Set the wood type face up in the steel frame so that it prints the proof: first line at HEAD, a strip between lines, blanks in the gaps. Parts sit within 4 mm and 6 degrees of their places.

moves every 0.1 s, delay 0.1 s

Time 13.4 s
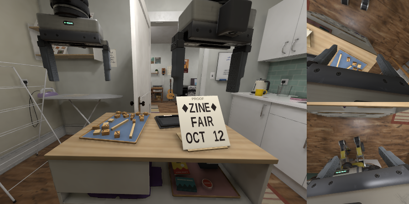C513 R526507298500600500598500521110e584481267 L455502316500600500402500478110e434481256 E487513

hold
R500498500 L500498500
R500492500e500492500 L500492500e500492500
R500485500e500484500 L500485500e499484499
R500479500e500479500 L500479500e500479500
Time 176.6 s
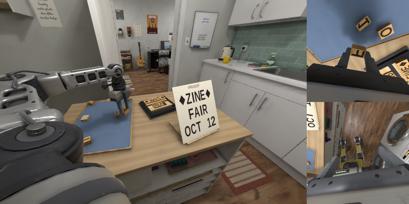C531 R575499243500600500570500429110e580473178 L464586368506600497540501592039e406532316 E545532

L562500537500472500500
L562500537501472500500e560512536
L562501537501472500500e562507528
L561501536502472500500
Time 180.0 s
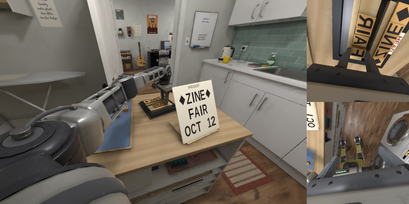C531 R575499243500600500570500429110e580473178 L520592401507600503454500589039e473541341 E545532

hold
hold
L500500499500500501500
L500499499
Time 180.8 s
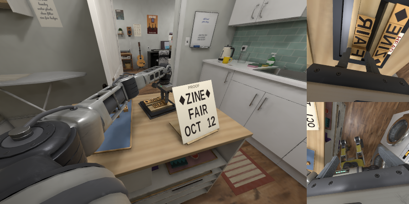C531 R575499243500600500570500429110e580473178 L520591400506600502454500589039e474541341 E545532

L498500499
hold
hold
hold
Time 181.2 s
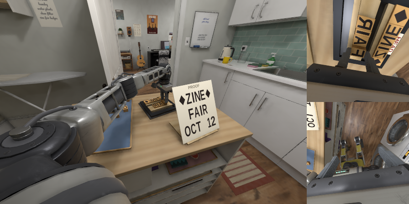C531 R575499243500600500570500429110e580473178 L519591400506600503454500589039e472541341 E545532

L502501502499500503500
L505500503497500505500
L508500503498500504500
L507500503
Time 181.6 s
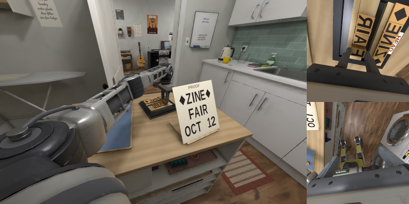C531 R575499243500600500570500429110e580473178 L521591401502600500454501589039e480539340 E545532

L504501503
L502502501
L501502500
hold
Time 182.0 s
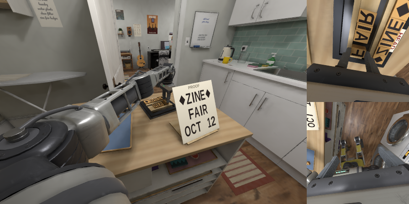C531 R575499243500600500570500429110e580473178 L522592402501600500454500589039e489537338 E545532

L501502501
hold
hold
L501502500
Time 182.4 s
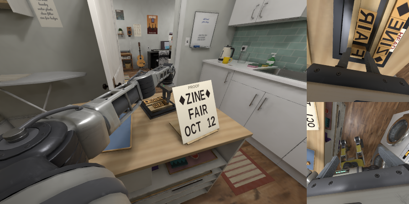C531 R575499243500600500570500429110e580473178 L523592402501600500454500589039e490537337 E545532

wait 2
L502503501501500498500
L501503501502500497500
L499502500502499496500
L500502500502499497500
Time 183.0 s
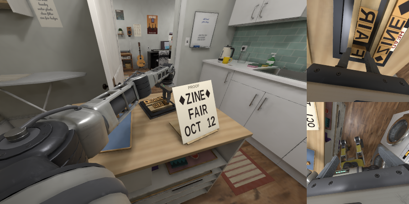C531 R575499243500600500570500429110e580473178 L523592402503600502454500589039e485539339 E545532

L501502501501500498500
L502502501
L502502501500500499500
L501501501
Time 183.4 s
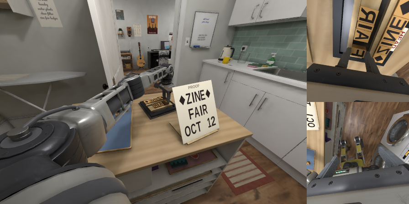C531 R575499243500600500570500429110e580473178 L523592402506600503454500589039e480540340 E545532

L500500500
L499499500
L495499498499500502500
L493499496499500503500
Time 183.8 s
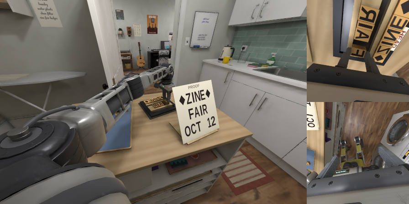C531 R575499243500600500570500429110e580473178 L523592402507600503454500589039e479540340 E545532

L493500496499500503500
L495500498498500503500
L497500499
hold
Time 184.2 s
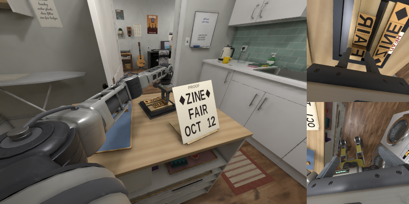C531 R575499243500600500570500429110e580473178 L520592401503600501454500589039e479540340 E545532

hold
hold
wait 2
L499501500
L499502500
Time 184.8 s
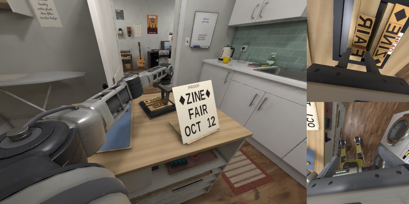C531 R575499243500600500570500429110e580473178 L520592401502600501454500589039e479540340 E545532

L500503500499500500500
L500504500
L500505500
L500506500
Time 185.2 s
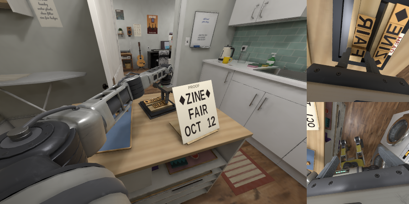C531 R575499243500600500570500429110e580473178 L520593401502600500454501589039e480540340 E545532

L500506500
L500505500
L500504500
L500503500
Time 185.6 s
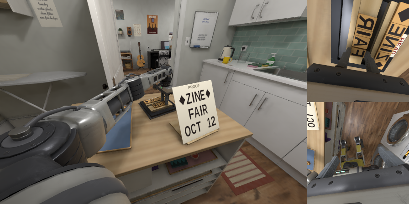C531 R575499243500600500570500429110e580473178 L520595401502600500454501589039e480541340 E545532

hold
hold
L500502500500500500510
L500502500500500500506
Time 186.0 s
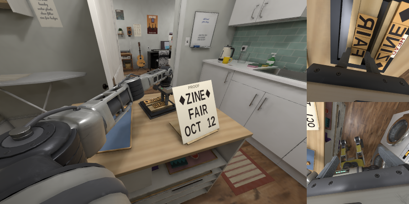C531 R575499243500600500570500429110e580473178 L520596401502600500454501589039e479541340 E545532

hold
hold
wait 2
L500496500
L499493500
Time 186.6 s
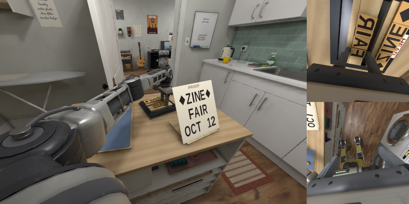C531 R575499243500600500570500429110e580473178 L520596401502600500454501589045e479542340 E545532

L497489499500501500500
L494487498500503500500
L485486496500507500500
L472488492500512500500
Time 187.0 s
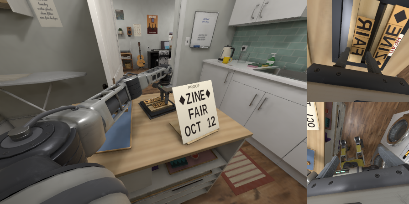C531 R575499243500600500570500429110e580473178 L519592400502600500456501590045e476540341 E545532

L456493487500519500500
L444497483500525500500
L435499480499529500500
L430500479499531500500
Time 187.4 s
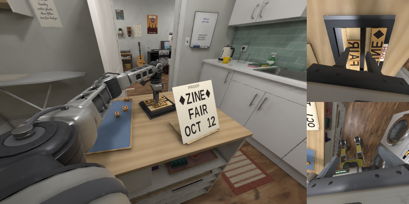C531 R575499243500600500570500429110e580473178 L501588395502600501481500598045e452541341 E545532

L428500479500532501500
L427501478500532501500
L428501478499532500500
L428500478499532500500
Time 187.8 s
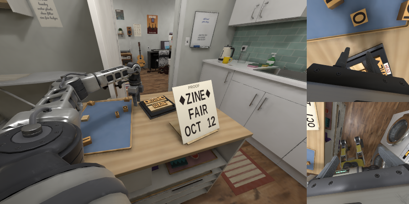C531 R575499243500600500570500429110e580473178 L471588386501600501527499596045e423539331 E545532

L428500479500532500500
L428500479500532501500
L429501479500532501500e470486460
L430502479500532500500e475490461
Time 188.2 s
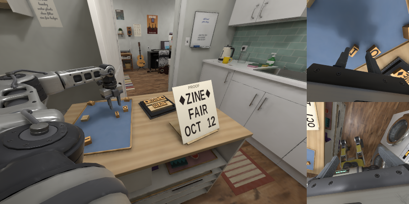C531 R575499243500600500570500429110e580473178 L439589377501600500569500573045e404531314 E545532

L433504480500531500500e480493464
L439505482500528501500
L452506486500522500500
L465505490500516500500
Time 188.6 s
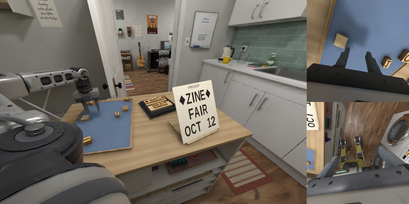C531 R575499243500600500570500429110e580473178 L411590369500600500593500536045e395527298 E545532

L479504494500509501500
L490503497500504501500
L497502499500502500500
hold
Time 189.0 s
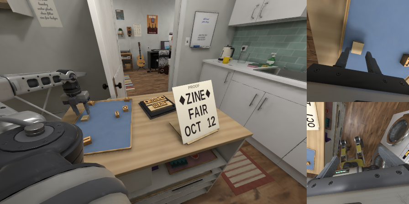C531 R575499243500600500570500429110e580473178 L400592365500600500598500520045e393526294 E545532

hold
L500504500
L500509500
L501514500
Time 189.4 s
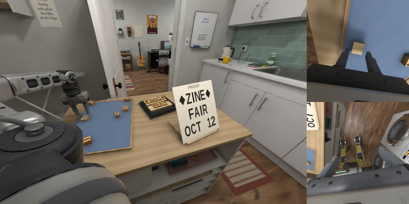C531 R575499243500600500570500429110e580473178 L400593365500600500598500520045e393526294 E545532

L501516500
L500513500
L499509500
hold
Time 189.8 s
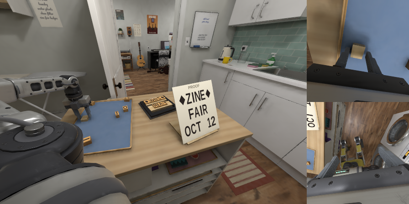C531 R575499243500600500570500429110e580473178 L400599365501600500598500519045e394527295 E545532

L500501500
hold
hold
L500500500500500501482
hold
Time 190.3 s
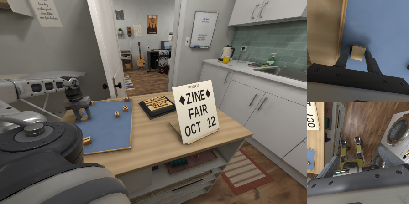C531 R575499243500600500570500429110e580473178 L400600365500600500598500520045e394527296 E545532

hold
hold
hold
L500500500500500500493
L500500500500500500504
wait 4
L500496500
L500490500
L500484500e499500498
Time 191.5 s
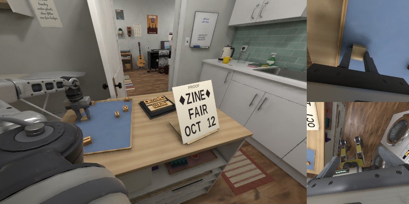C531 R575499243500600500570500429110e580473178 L400599365500600500598500519033e394527296 E545532

L501481500e499499497
L506480501e500498500
L513482502500499500500e501498502
L526489504500498500500e502500505
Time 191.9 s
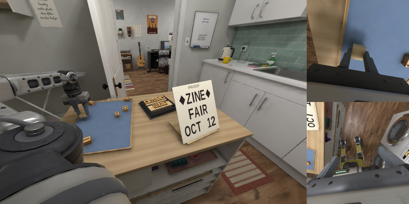C531 R575499243500600500570500429110e580473178 L401592366500600500598500519033e394526294 E545532

L539495506500497500500e505501513
L551498508500496500500e508502519
L560500509500496500500e511507525
L565500510500496499500
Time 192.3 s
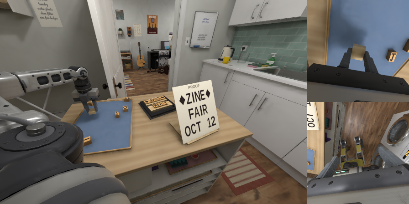C531 R575499243500600500570500429110e580473178 L417588368499600500597501524033e396526299 E545532

L567500511500496499500
L567501511499495500500
L567500511500495500500
L568500511500495500500
